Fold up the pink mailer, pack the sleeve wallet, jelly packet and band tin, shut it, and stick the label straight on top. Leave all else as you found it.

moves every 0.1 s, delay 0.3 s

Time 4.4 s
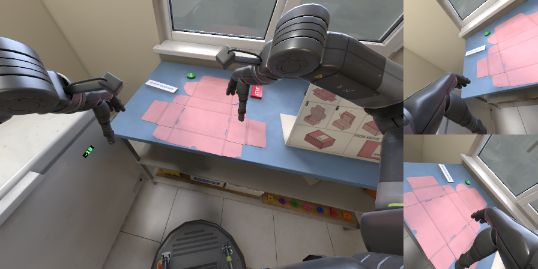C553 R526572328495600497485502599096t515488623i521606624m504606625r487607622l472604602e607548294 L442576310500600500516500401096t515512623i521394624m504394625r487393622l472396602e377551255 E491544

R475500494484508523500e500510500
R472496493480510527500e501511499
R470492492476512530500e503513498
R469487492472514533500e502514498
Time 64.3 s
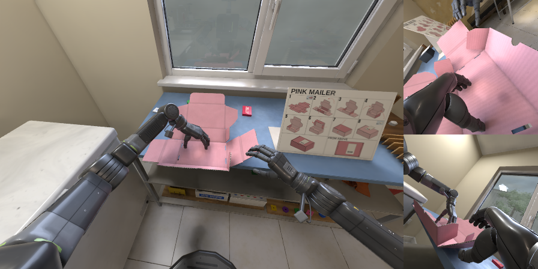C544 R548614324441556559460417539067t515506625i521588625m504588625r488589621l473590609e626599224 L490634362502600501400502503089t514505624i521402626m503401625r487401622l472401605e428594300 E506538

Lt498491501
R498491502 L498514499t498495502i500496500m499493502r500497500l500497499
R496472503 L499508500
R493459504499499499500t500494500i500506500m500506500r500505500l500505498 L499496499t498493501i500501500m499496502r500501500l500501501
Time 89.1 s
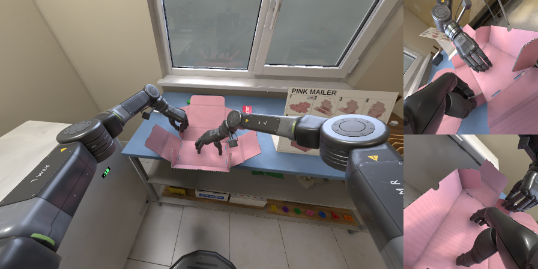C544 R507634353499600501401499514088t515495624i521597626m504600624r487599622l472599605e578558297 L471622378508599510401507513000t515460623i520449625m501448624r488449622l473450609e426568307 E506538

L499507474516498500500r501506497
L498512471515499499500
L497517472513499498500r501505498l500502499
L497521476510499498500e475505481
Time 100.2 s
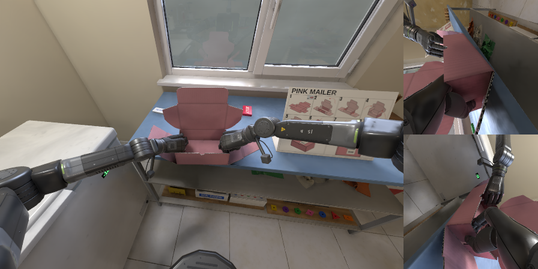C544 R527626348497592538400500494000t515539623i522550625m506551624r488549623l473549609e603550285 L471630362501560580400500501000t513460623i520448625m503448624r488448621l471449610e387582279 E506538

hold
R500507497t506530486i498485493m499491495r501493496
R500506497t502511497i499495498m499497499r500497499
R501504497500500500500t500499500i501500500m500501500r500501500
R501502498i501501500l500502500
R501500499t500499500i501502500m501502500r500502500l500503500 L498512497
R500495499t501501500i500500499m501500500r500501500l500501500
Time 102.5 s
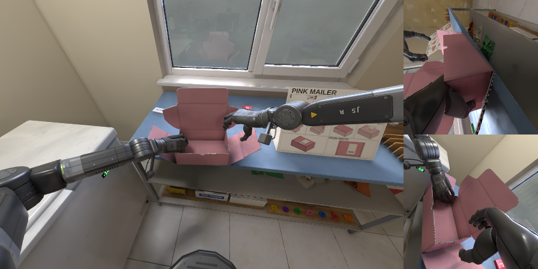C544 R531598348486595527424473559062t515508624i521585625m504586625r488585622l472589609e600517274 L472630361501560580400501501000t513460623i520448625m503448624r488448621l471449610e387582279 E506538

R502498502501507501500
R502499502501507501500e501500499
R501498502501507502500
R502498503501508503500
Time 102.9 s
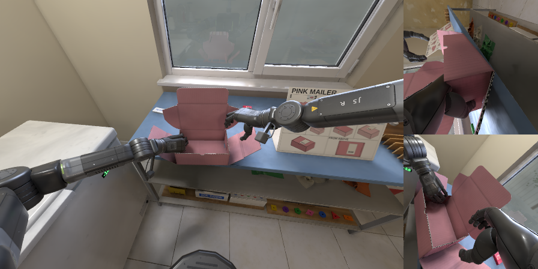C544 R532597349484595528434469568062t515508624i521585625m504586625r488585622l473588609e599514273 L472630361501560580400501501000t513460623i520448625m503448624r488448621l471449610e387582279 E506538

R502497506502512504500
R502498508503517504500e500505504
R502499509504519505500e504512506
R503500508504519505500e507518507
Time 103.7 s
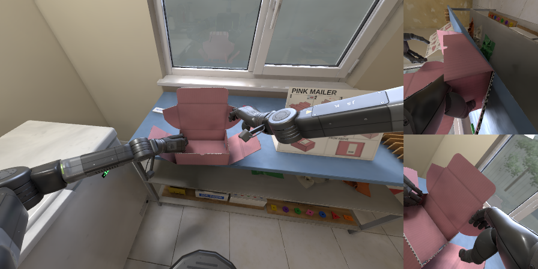C544 R534595354487591539465459584062t515508624i521585625m504586625r488585622l473588609e600518275 L472630361501560580400501501000t513460623i520448625m503448624r488448621l471449610e387582279 E506538

hold
hold
hold
Re507511500
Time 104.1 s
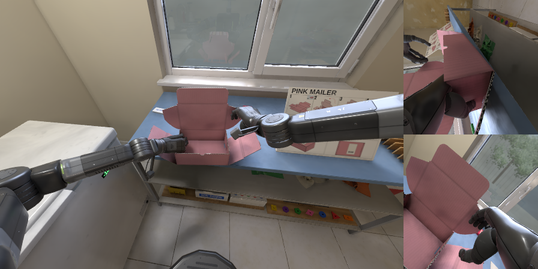C544 R534596356490590543479456587062t515508624i521585625m504586625r488585622l473588609e602524277 L471630361501560580400501501000t513460623i520448625m503448624r488448621l471449610e386582279 E506538

Re514524500
R500500501e519532499
Re517533499
Re515533498
Re512535499
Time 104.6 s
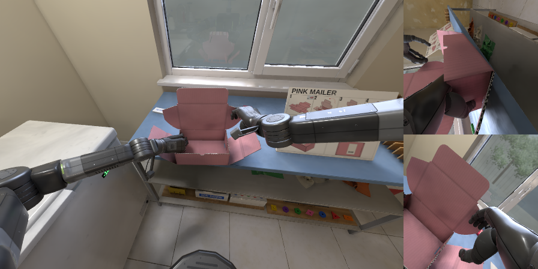C544 R534596356490590543479456587062t515508624i521585625m504586625r488585622l473588609e605528277 L472630361501560580400501501000t513460623i520448625m503448624r488448621l471449610e387582279 E506538

Re512535497
Re509537498
Re507535497
Re504535498
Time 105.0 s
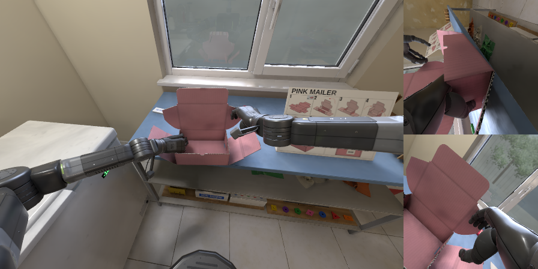C544 R534595356490590543479456587062t515508624i521585625m504586625r488585622l473588609e611542277 L471630362501560580400500501000t513460623i520448625m503448624r488448621l471449610e386582279 E506538

Re503534497
Re500536497
Re498537497
Re496534497
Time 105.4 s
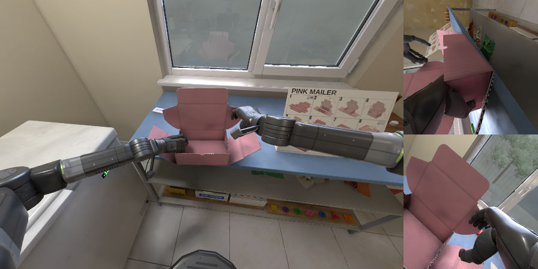C544 R534596356490590543479456587062t515508624i521585625m504586625r488585622l473588609e614556276 L471630361501560580400501501000t513460623i520448625m503448624r488448621l471449610e386582279 E506538

hold
hold
Re500504500
hold
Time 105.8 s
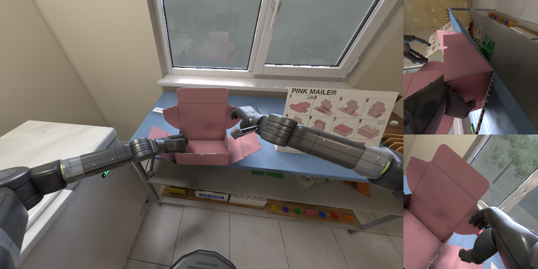C544 R534596356490590543479456587062t515508624i521585625m504586625r488585622l473588609e613571275 L471630361501560580400500501000t513460623i520448625m503448624r488448621l471449610e386582279 E506538

hold
R500500514
R500501527
R499502533499500501500
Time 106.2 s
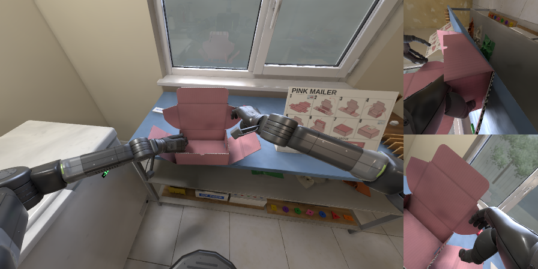C544 R534596356490590543479456587062t515508624i521585625m504586625r488585622l473588609e613573275 L471630361501560580400501501000t513460623i520448625m503448624r488448621l471449610e386582279 E506538

R499502532
R500503532
R500504529e487497511
R501503518
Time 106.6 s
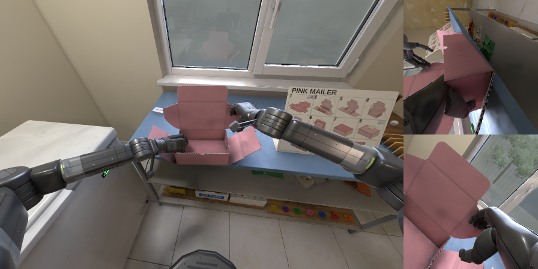C544 R534596364490590543479456587062t515508624i521585625m504585625r488585622l473588609e609573278 L471630361501560580400500501000t513460623i520448625m503448624r488448621l471449610e386582279 E506538

R501500504m499503500
R500497483
R501495467
R510495460497496501500m500502500
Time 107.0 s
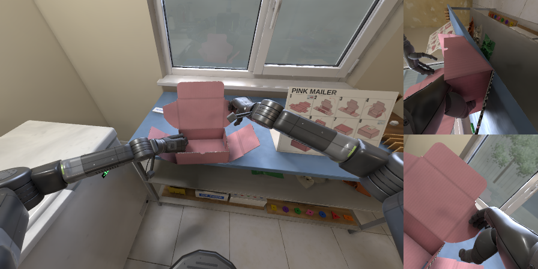C544 R534597375489590542479456588061t515508624i521585625m504584625r488585622l473588609e604572282 L471630362500560580400501500000t513459623i520448625m503448624r488449621l471450609e387583279 E506538

R521498462494492503500
R535499470491488505500m501500500
R543501477489484506500m500499500
R549502484488484507500 L498512498
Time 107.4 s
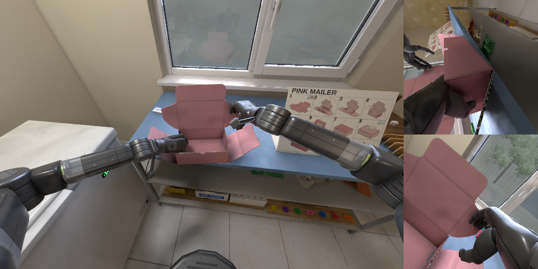C544 R536596365488590541478457588063t515508624i521585625m504586625r488585622l473588609e611572277 L472630361500560580400501500000t513459623i520447625m503448624r488449621l471450609e387583279 E506538

R551506486487485507500m500499500e520494470
R551511490487487506500
R547515493487489505500
R532511497491493503500
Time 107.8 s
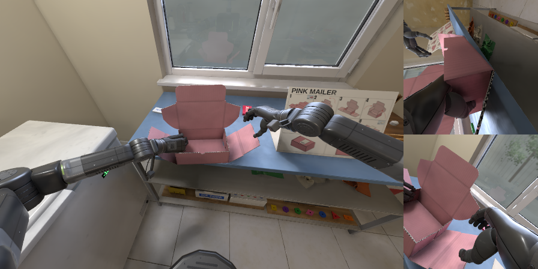C544 R551597354475594525464467587063t515508624i521585625m504586625r488585622l473588609e624566263 L471630362500560580400501500000t513459623i520448625m503448624r488449621l471450609e386583279 E506538

R514505498
hold
hold
R499499501500500500500
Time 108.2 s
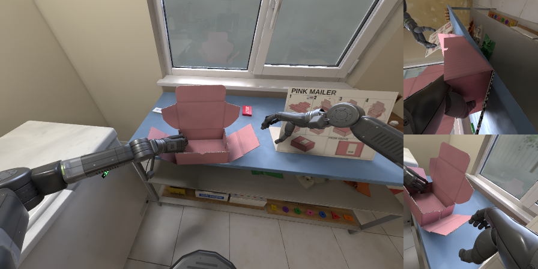C544 R570602350466594505453479585062t515508624i521585625m504586625r488585622l473588609e627568257 L471630362500560580400501500000t513459623i520448625m503448624r488449621l471450609e386583279 E506538

hold
hold
hold
hold
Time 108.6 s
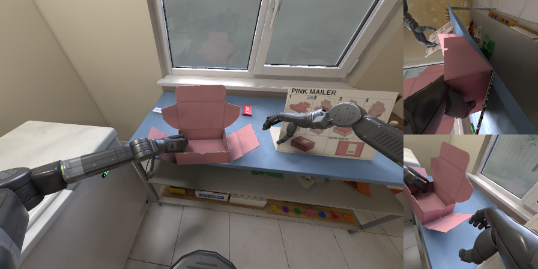C544 R571602350466594504452479585062t515508624i521585625m504586625r488585622l473588609e627568257 L471630362501560580400501500000t513459623i520448625m503448624r488449621l471450609e386583279 E506538

R498500500
hold
R498500500
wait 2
R497517506500499502500
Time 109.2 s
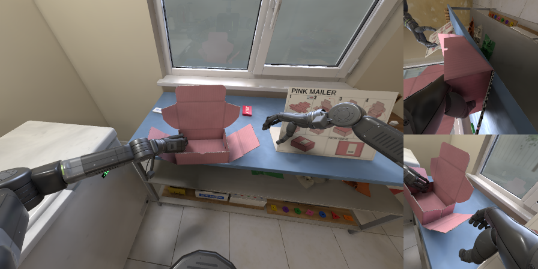C544 R570603350466594504452479585062t515508624i521585625m504586625r488585622l473588609e627569257 L471630362501560580400501500000t513459623i520448625m503448624r488449621l471450609e386583279 E506538

R494534512501498503500
R490538513501498503500
R486524510501499502500
R479505505
R472490502500499500500
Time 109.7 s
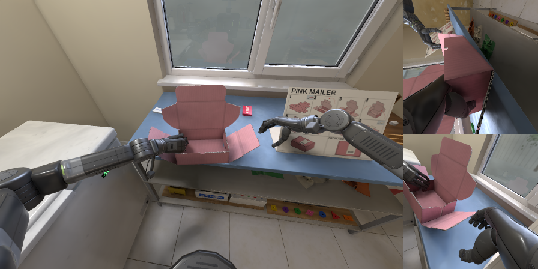C544 R569611353463593504451477584062t515508624i521585625m504586625r488585622l473588609e625572259 L471630362501560580400501500000t513459623i520448625m503448624r488449621l471450609e386583279 E506538

R469480501502495497500e494488514
R469478501502491494500
R468479502503487492500
R467483502505485491500
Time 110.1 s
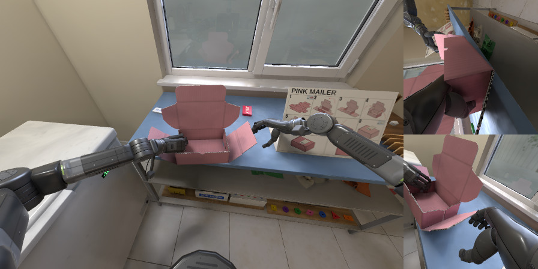C544 R561614355462592504451476584062t515508624i521585625m504586625r488585622l473588609e622575262 L471630362501560580400501500000t513459623i520448625m503448624r488449621l471450609e386583279 E506538

R466487503507481491500
R466491504508479492500
R468497505510478493500
R470502504512479495500
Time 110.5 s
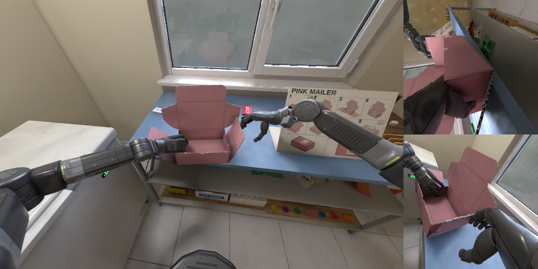C544 R547605355472596503432478570062t515508624i521585625m504586625r488585622l473588609e617571270 L471630361501560580400501500000t513459623i520448625m503448624r488449621l471450609e386583279 E506538

R471508504514479498500
R472513504514479500500t500499500i501503500m500501500r500502500l500501500
R473519504514478501500i501505500e479518511
R475523505513479501500t500502500i501503500m500498500r500499500l500498500e477518511
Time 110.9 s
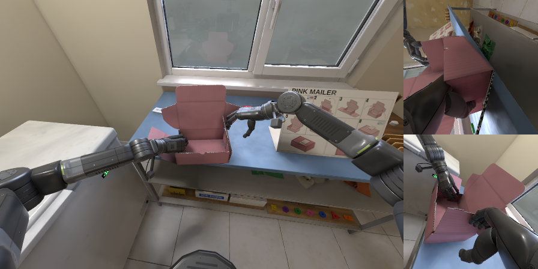C544 R534604358479597511413476543061t515508624i520583625m504586625r488585622l473588609e608572279 L471630361501560580400501500000t513459623i520447625m503448624r488449621l471450609e386583279 E506538

R480527505512481498500e477516510
R484529505512484494500t500504500i501498500l499501499e480512508
R491528503512492487500t500506500i500495500m500495500r500495500l499498499
R495523501512498483500t500506500m500495500l499496499
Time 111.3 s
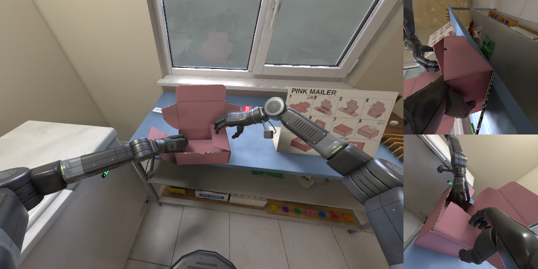C544 R524612360472594522405470509061t515508624i521584625m504585625r488586622l473586610e600579283 L471630361501560580400501500000t513459623i520448625m503448624r488449621l471450609e386583279 E506538

R499515500511501485500t500501500i500495500m500495500r500495500
R500511500510501489500t500508500m500499500r500495500
R502509500509501492500i500498500l500499499
R502507501508501493500t500509500i500497500m500499500r500496500l500497499
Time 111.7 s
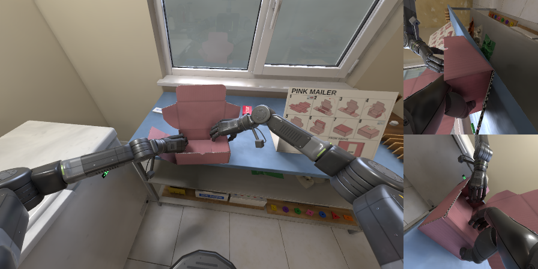C544 R521622361486592536401487495054t515511624i521581625m504580625r488581622l473580610e595581286 L472630362501560580400501500000t513459623i520448625m503448624r488449621l471450609e387583279 E506538

R502507501507501493500i500496500r500497500
R502506501507501493500t501507500i500495500m500497500r500497500l500497500
R502504501507500494500t501508499i500495500m500497500r500497500
R502504501507500494500t501509499i500494500m500496500r500497500l500497500
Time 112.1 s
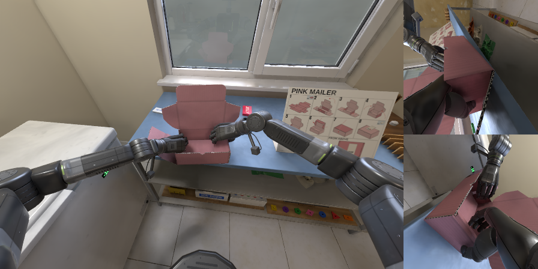C544 R522625362497588547400499495047t515516624i521578625m504579625r488576622l473577609e597580285 L472630362501560580400501500000t513459623i520448625m503448624r488449621l471450609e387583279 E506538

R503504502506500494500t501510498i500493499m500496499r500497500l500497500
R503503502506500495500t501511498i500493499m500496499r499497500l500497500 L498512498
R503501502505500499500t501511498i500492499m500496499r499497500l500497500 L498511498
R504501502503500502500t501510499i500492499 L499510498
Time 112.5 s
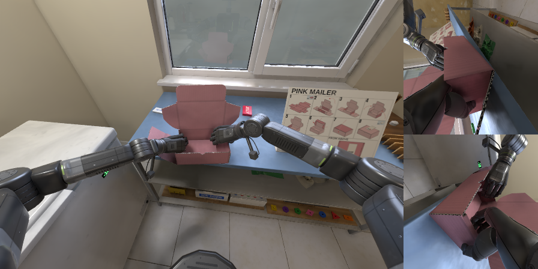C544 R523627362505583556400509496039t515521624i521574625m504575625r488572622l473574609e598579284 L472630362501560580400501500000t513459623i520448625m503448624r488449621l471450609e387583279 E506538

R504500502503500504500t501511498i499492499m500497500r500498500l500498500e506501496 L499508498
R503500501503500504500t500511498i499491499m500497500r500497500l500498500 L499507498
R503499501503500504500t500512497i499491498m500496499l500497500 L499506498
R503500501503500504500t500512497i500491498m500496500r500497500l500497500 L500504498501500500500
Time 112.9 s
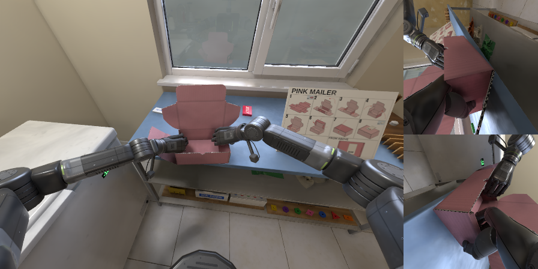C544 R525627363506579561401510496028t516527623i521570625m504570624r487569622l473571609e600580283 L472630361501560580400501500000t513459623i520448625m503448624r488449621l471450609e387583279 E506538

R503500501503500503500t501513497i500491498m500496500r500497500l500497500 L500503498
R503499500503500503500t501512497i500491498m500497500r500497500l500497500 L500502498
R503499500503499504500t501513496i500490497m500496499r500497500l500497500 L501501497
R503499500502499504500t501513496i500488496m500496499r500497500l500497500 L501500497501500500500
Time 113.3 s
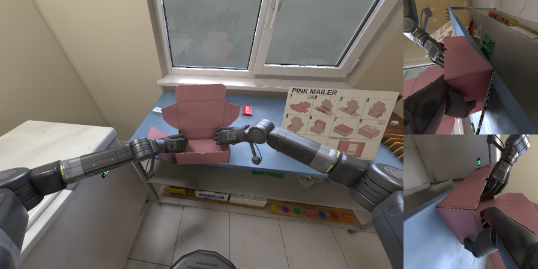C544 R526627363501577564400505497016t515533622i521564624m504566624r487565622l473568609e602580281 L471629361500560580400500500000t514459623i520447625m503448624r488449621l471450609e386583279 E506538

R503499500501500502500t502514496i499486496m500495499l500497500
Rt502514495i499485495r500498500
Rt502515494i499484495m500494498r500497499l500498500
Rt503517494i499483495m500493498r501494498l500498500
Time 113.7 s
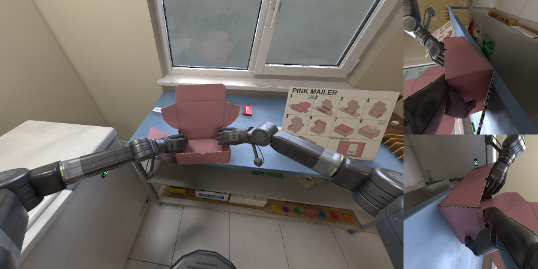C544 R527627363497575566400500496011t515537622i521564624m504563624r487562622l472564609e604582278 L472629361500560580400500499000t514459623i520447625m503449624r488450621l471450609e386583278 E506538

Rt503518493i499483494
Rt504520492i499482493m500492497l500498500
Rt504522491i499482493m500492497
Ri499481493m501491497
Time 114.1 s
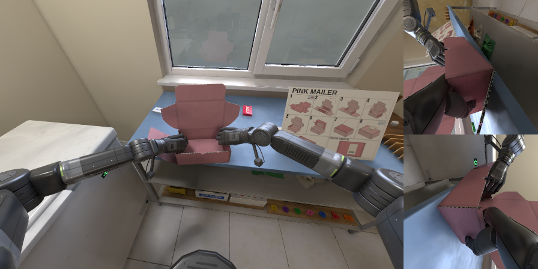C544 R527627363497575566400500496008t514538622i521562625m504561624r487560622l472561609e605582278 L472629361500560580400500500000t514459623i520447625m503448624r488450621l471450609e387583278 E506538

Rt504524490l500499500
Rt504525489i499480492m501490496r500495498l500498500
Rt505527488i499479491m500489495
hold
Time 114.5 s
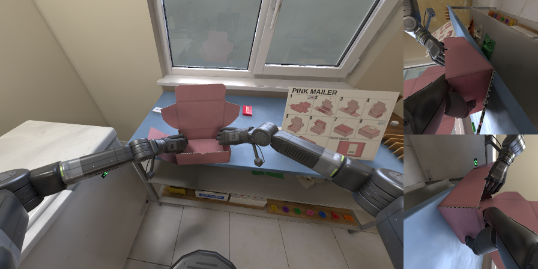C544 R527627363497575566400500496007t514538622i521561625m504561625r488560622l472559609e605582278 L472629361500560580400500500000t514459623i520447625m503448624r488450621l471450609e387583278 E506538

Rt505528486i497478490m500489495r501495498
hold
Rt505530485i499477490m501488495l501498500 Lt506463478m502511495l500501500
Rt506531484
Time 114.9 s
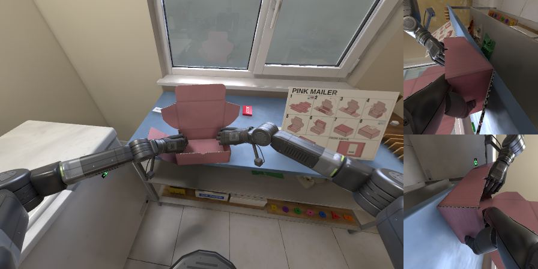C544 R527627364497575566400500496006t515538623i524560625m504560625r487559621l472558609e605582278 L472629361500560580400500499000t514459623i520447625m503448624r488450621l471450609e387583278 E506538

Rt506532483i503477490m501488494l500498500
hold
Rt505534482m500488494
hold
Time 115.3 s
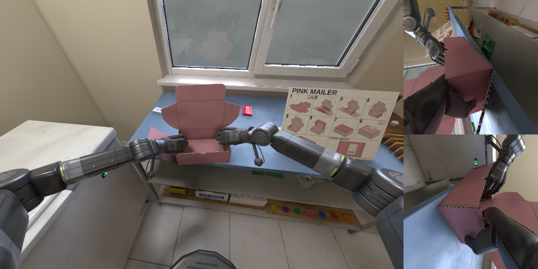C544 R527627363497575566400500496006t515538623i520559625m505559625r488559621l473557609e605582278 L472629361500560580400500499000t514459623i520447625m505449625r488449621l471450610e387583278 E506538

R500501499t503531483i497481491
R500505499t501524489i497485494m499491496r500497499
R500510498t500519492i497487495m499492496r500498499
R500515499t500516494i498489496m499493497r500499500l500500499 Lt505463478m500511493l502501499
R501519499t501514495i499490496m500494497l501500500
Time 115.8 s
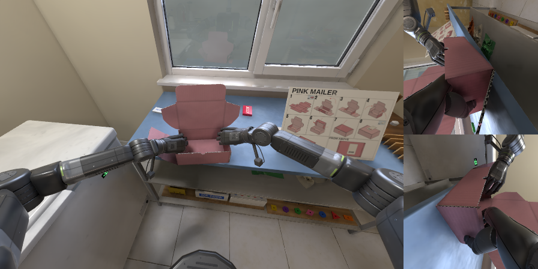C544 R527627364497574567400500496005t517538623i523559625m505559624r488558621l473557609e605582278 L472629361500560580400500500000t514459623i520448625m505449625r488449621l471450610e387583278 E506538

R501522499i500492497m500497499
R501522500t504514496i500493498m500498500
R501517499t506513496i500494499l500499500
Rt505512496
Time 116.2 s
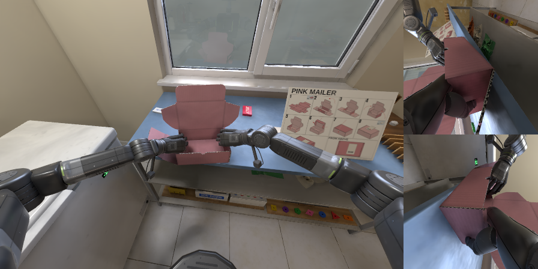C544 R527629364497574568400499496006t512537623i521558624m504558624r488559621l472558609e604584279 L472629361500560580400500500000t514460623i520448625m506449625r488450621l472450609e387583279 E506538

hold
Ri499496498
Rt505511496
hold
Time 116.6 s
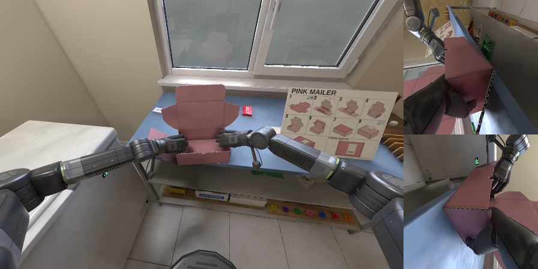C544 R527631364497574567400499497006t511536623i521557625m504558624r488558621l472557610e604585279 L472629361500560580400500499000t514460623i520448625m506449625r488450621l472450609e387583279 E506538

R502516499501499500500t505511497 Lm499512493
R502519499
R502520499
Rr500499500 Lm497513491
L501501501
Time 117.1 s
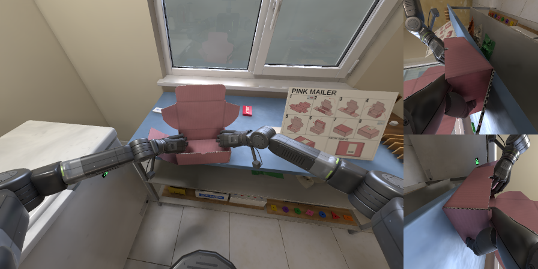C544 R527631364497575566400499497006t511536623i520557624m504558624r488558621l472557610e604585279 L472629361500560580400500499000t515460623i520448625m507449625r488450621l472450609e387583279 E506538

hold
Rr500499500 Lm500511493
hold
R503516500502497500500
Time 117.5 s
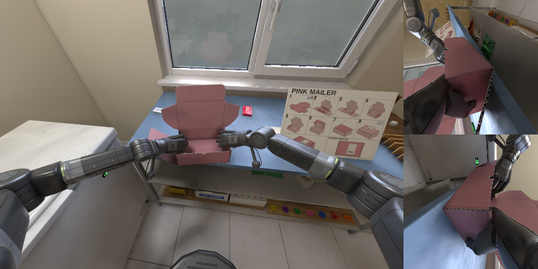C544 R527632365498575566400500497005t511536623i520556624m504557624r488558621l472557610e603585279 L472629361500560580400500499000t514460623i520448625m505449624r488450620l472450609e387584279 E506538

R504513500503496500500r500498499
R504511501504496500500 Lm499513493
R505509501504496500500
Rr500499500
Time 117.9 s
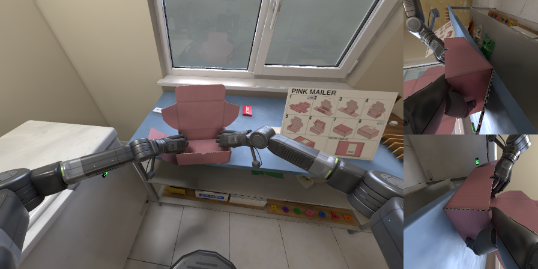C544 R527632364498576565400500497005t511536623i520556624m504557624r488557622l472557610e603585279 L472629361500560580400500500000t514460623i520448625m506449624r488450620l472451609e387583279 E506538

R505510501503497501500 Lm501511493l502501500
hold
hold
Rt503512496i500496499l500499500 Lm497515490r501503499l501501499
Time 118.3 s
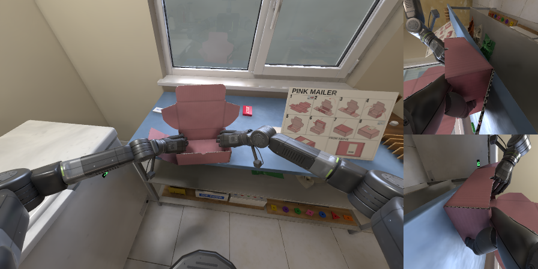C544 R527631364497575566400501494005t512536623i520556624m504557624r487557621l472557609e604584279 L472629361500560580400500500000t514460623i520448625m504449625r488450620l472450609e387583279 E506538

hold
R501500501500500500500
Li499522488m499513492
R501501501m500498499r500498499
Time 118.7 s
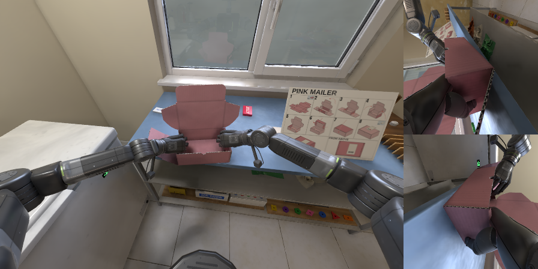C544 R527631365496575567400501493005t513536623i520556624m504557624r487557621l472557609e604584279 L472629361500560580400500500000t515460623i520448625m508449625r488450621l473450609e387583279 E506538

Ri500495498
hold
R500499499500500500500
hold
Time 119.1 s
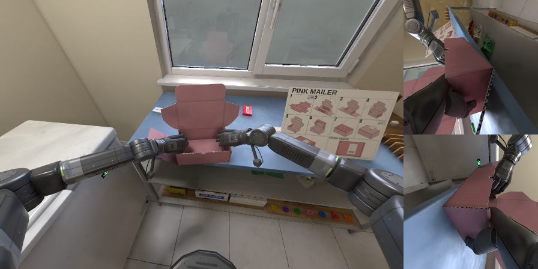C544 R527631364497575566400502494005t513537623i520557624m504557624r487557621l472556610e603584279 L472629360500560580400500500000t515459623i520447625m505449624r489450621l472450609e387583278 E506538

hold
hold
Rt502510497i500496499r500499500
Rt501504499i500499500m500499500
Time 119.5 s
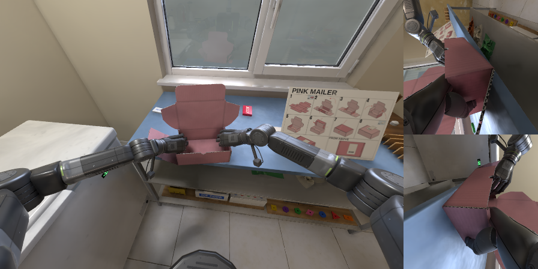C544 R527631364498576565400502494005t513537623i521557624m504557624r487557621l472556610e603584279 L472629361500560580400500500000t515459623i520447625m506449624r489450621l472450609e387583278 E506538

Rt500499500i500501500m500501500r500501500l500501500
Rt500499500i500501500l500502500
Rt500499500i500502500m500502500r500502500l500503500
Rt500498500i500502500m500503500r500503500l500503500 Ll501500500
Rt500495500i500505500m500506500r500506500l500506500
Rt501488500i500513500m500511500r500513500l500511500
